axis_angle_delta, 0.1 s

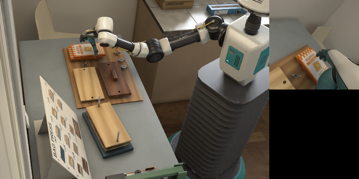R 541 -569 132, 0 -1 -100, -8 -100 1, 96, tips 15 -22 117, 21 116 118, 4 116 120, -13 117 115, -27 111 98. Base. Camera 1468 654 1251, -55 -51 -67, -75 65 12

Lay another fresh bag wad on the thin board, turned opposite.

position: -2.2 -4.5 -1.4; rotation: -0.05 -0.01 -1.00 9.8; thumb: 0.0 0.0 0.0; middle: 0.0 -0.1 0.0; ring: 0.0 -0.1 0.1; little: -0.1 0.3 -0.3
base: 0.0 0.0 0.0
